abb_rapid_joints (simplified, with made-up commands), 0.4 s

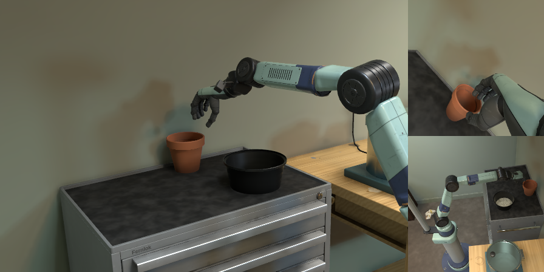R joints -27 29 -17 63 31 34 -26, 713 253 189, 31 16 -94, 84 40 35, 36, tips 15 22 125, 21 72 126, 4 72 125, -12 73 122, -27 75 109. Camera -664 844 571, 88 -38 -28, -41 -91 -4
MoveAbsJ [-26.7,29.4,-16.9,63.1,30.6,33.7,-26.0], v10, fine, tool0;
g_MoveTo 35.8;
Set_thumb [15.1,21.5,124.6];
Set_index [21.0,72.4,125.5];
Set_middle [4.0,72.3,125.2];
Set_ring [-12.4,72.7,121.8];
Set_little [-27.5,74.8,109.3];

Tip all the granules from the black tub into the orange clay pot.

MoveAbsJ [-22.3,32.2,-10.4,63.6,35.8,28.0,-35.2], v100, fine, tool0;
Set_thumb [15.4,21.4,124.7];
Set_index [21.0,72.5,125.6];
Set_middle [4.1,71.6,124.9];
Set_ring [-12.5,72.4,121.8];
Set_little [-27.4,74.7,109.3];
